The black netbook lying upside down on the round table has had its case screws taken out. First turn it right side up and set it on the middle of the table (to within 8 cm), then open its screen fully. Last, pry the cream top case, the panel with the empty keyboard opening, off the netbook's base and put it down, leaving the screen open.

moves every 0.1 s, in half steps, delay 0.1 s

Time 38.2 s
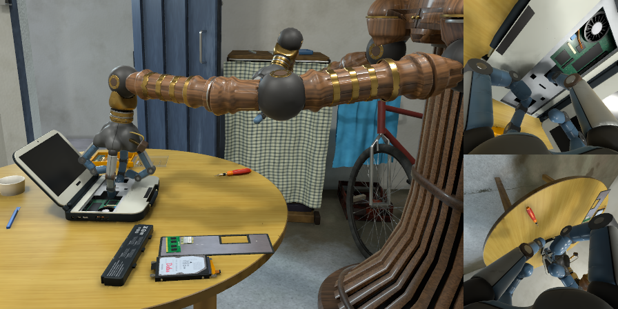C518 R523573573463582456443443442015t500500679i534500632m500534632r466500632e563572689 L424609520486599498499498400054t500532686i535500632m500458683r466500632e529538479

Lt500480492m500507500
Lt500480492
L504510504t500480492
Lt500480492
Lt500480492
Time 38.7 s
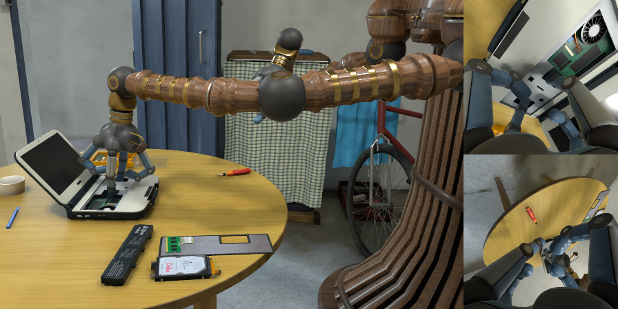C518 R523573573463582456443443442015t500500679i534500632m500534632r466500632e563572689 L424609521486599501498501400043t500518682i535500632m499456685r466500632e530539478

L502508496t500482489
R502500498 Lt500482489
L503508494t500483489
L503508492t500485490m501506499
L502508496t500489492m501508499
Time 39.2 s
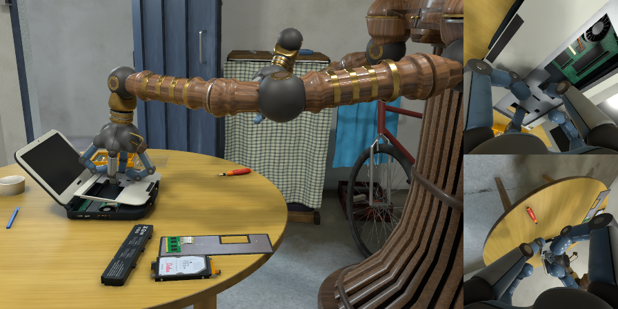C518 R523573574463582456443443442015t500500679i534500632m500534632r466500632e563573690 L424609521486599501498501400024t500502674i535499632m499458684r466499631e530539478

Lt500492494m501510498
R502498498 L504508498t500510503m501513496
Lm501505501
Lt500510503
Lt500510502m501502501
